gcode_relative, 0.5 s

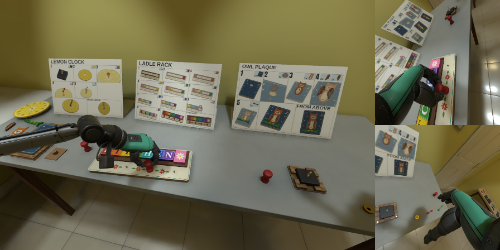R 421 -411 270, -1 0 -100, 69 -72 -1, 96, tips 15 -12 123, 21 106 124, 4 106 125, -13 107 122, -28 104 102. L 443 231 58, 4 4 -100, -62 79 1, 19, tips 15 -31 124, 23 -65 125, 5 -64 124, -10 -43 56, -22 -42 51. Base. Head 11 32. Camera 148 18 494, 76 17 -63, 20 -98 -3

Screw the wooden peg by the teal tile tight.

T2 G91 G1 X-0.8 Y-2.3 Z-0.2 A0.4 B2.2 C-53.8 S3.7
